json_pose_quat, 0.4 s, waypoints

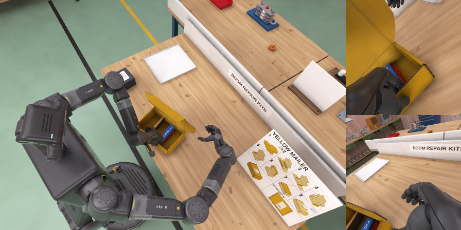R 569 -203 970, -29 73 -62, 96 24 -15, 66, tips 15 6 125, 21 88 125, 4 87 125, -13 88 122, -27 90 109. L 362 -49 847, -4 0 -100, -100 7 4, 0, tips 16 -41 123, 21 -53 126, 4 -51 124, -12 -47 121, -28 -49 109. Base. Camera 131 -434 2060, 31 34 -89, 76 -65 1
{"right": {"position": [0.569, -0.203, 0.970], "rotation": [0.385, -0.577, -0.689, -0.210], "gripper": 0.066, "thumb": [0.015, 0.006, 0.125], "index": [0.021, 0.088, 0.125], "middle": [0.004, 0.087, 0.125], "ring": [-0.013, 0.088, 0.122], "little": [-0.027, 0.090, 0.109]}, "left": {"position": [0.362, -0.049, 0.847], "rotation": [0.014, 0.682, -0.731, -0.012], "gripper": 0.000, "thumb": [0.016, -0.041, 0.123], "index": [0.021, -0.053, 0.126], "middle": [0.004, -0.051, 0.124], "ring": [-0.012, -0.047, 0.121], "little": [-0.028, -0.049, 0.109]}, "base": [0.000, 0.000, 0.000]}

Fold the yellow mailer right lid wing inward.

{"right": {"position": [0.613, -0.193, 0.939], "rotation": [0.385, -0.567, -0.696, -0.216], "thumb": [0.015, 0.006, 0.124]}, "left": {"position": [0.361, -0.049, 0.847], "rotation": [0.014, 0.682, -0.731, -0.013], "thumb": [0.016, -0.077, 0.102], "index": [0.018, -0.024, 0.109], "middle": [0.004, -0.045, 0.121], "ring": [-0.011, -0.042, 0.118], "little": [-0.028, -0.050, 0.109]}}
